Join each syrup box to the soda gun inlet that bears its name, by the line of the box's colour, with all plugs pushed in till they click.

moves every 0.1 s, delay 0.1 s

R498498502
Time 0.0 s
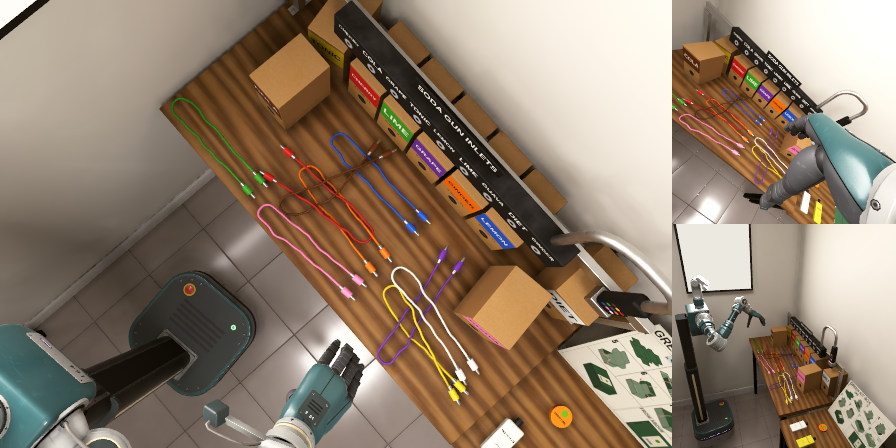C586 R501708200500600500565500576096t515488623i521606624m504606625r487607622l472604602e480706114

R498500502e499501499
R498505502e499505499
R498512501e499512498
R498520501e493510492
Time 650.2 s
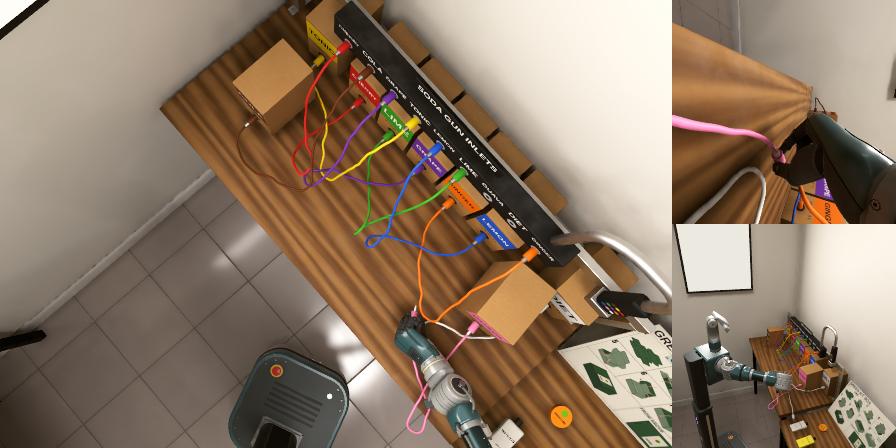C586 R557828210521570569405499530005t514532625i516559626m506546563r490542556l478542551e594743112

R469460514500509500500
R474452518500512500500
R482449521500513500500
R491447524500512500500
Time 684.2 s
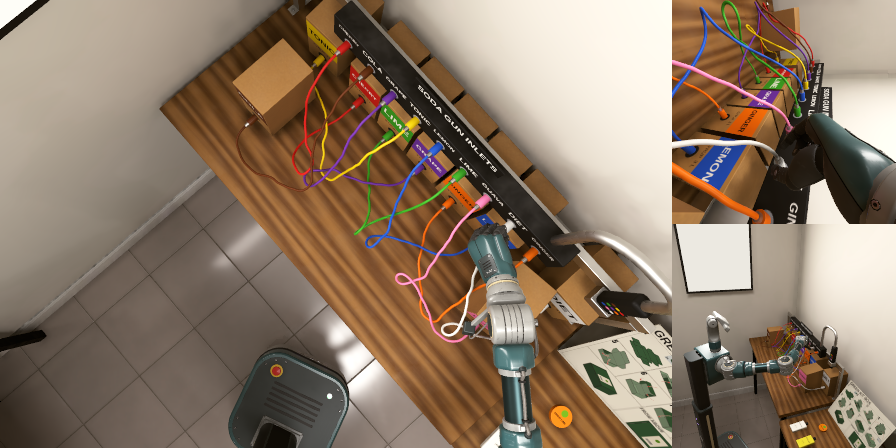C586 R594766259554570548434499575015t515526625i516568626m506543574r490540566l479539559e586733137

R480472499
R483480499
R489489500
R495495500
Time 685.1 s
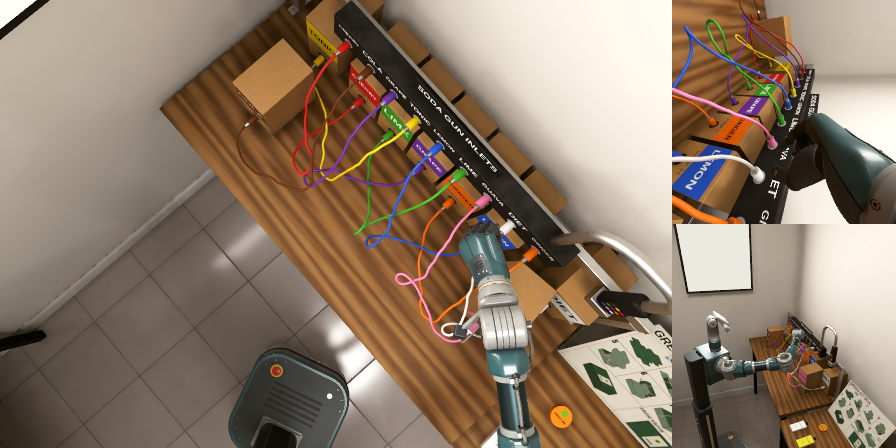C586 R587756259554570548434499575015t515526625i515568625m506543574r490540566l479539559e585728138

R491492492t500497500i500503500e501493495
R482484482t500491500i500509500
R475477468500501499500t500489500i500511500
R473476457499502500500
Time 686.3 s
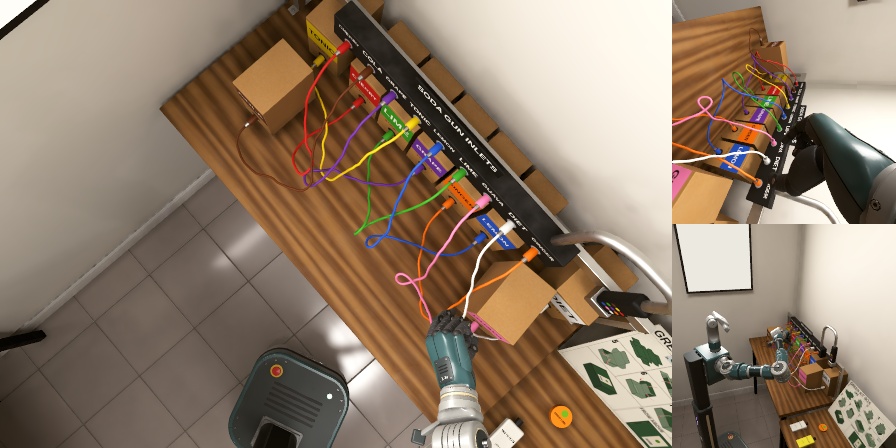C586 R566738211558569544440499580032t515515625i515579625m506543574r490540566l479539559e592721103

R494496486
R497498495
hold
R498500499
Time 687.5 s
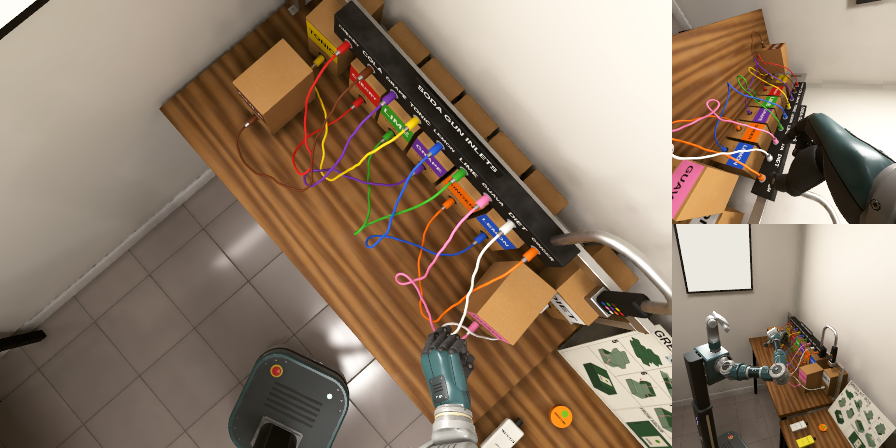C586 R565737208558569542441500581032t515515625i515579625m506543574r490540566l479539559e592722101

hold
hold
hold
hold
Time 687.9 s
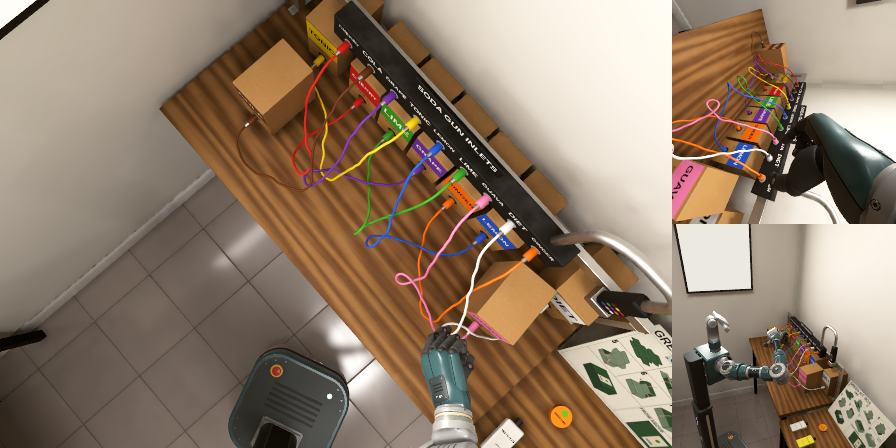C586 R565737208558569542441500581032t515515625i515579625m506543574r490540566l479539559e592722101

done
